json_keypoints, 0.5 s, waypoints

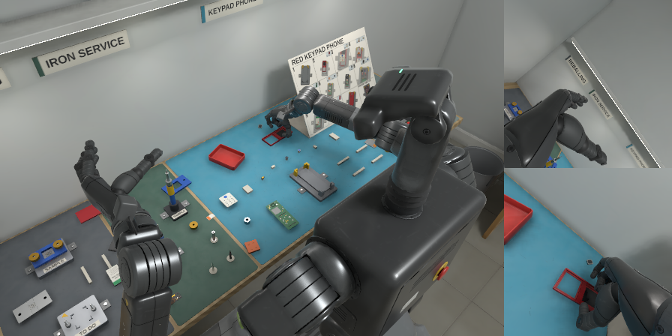R 645 -305 822, 0 0 -100, 100 6 0, 33, tips 15 14 109, 15 80 110, 6 43 74, -10 40 66, -22 39 59. L 361 340 1299, 70 -71 7, -72 -70 0, 96, tips 15 12 123, 21 -106 124, 4 -106 125, -13 -107 122, -28 -104 102. Base. Camera -148 469 1743, 54 -45 -71, -63 -78 1
{"right": {"points": [645.0, -305.1, 941.5, 618.5, -306.7, 821.5, 671.3, -303.4, 821.5], "thumb": [15.1, 13.7, 108.8], "index": [15.4, 80.4, 109.8], "middle": [6.2, 43.0, 73.9], "ring": [-9.8, 40.3, 65.8], "little": [-21.7, 38.5, 59.1]}, "left": {"points": [277.8, 425.4, 1291.1, 319.8, 299.2, 1298.8, 402.8, 380.1, 1299.2], "thumb": [15.0, 12.0, 123.1], "index": [21.1, -105.6, 124.2], "middle": [4.0, -106.2, 125.3], "ring": [-12.6, -106.9, 121.5], "little": [-28.1, -104.4, 102.2]}, "base": [0.0, 0.0, 0.000]}

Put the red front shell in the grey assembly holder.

{"right": {"points": [645.1, -304.1, 921.3, 618.4, -305.9, 801.3, 671.5, -302.2, 801.3], "thumb": [15.0, 13.5, 108.9], "index": [15.4, 80.5, 109.9], "middle": [6.1, 43.0, 74.0], "ring": [-9.8, 40.5, 66.7], "little": [-21.5, 38.5, 59.1]}, "left": {"points": [277.8, 425.4, 1291.1, 319.8, 299.2, 1298.9, 402.9, 380.1, 1299.3]}}
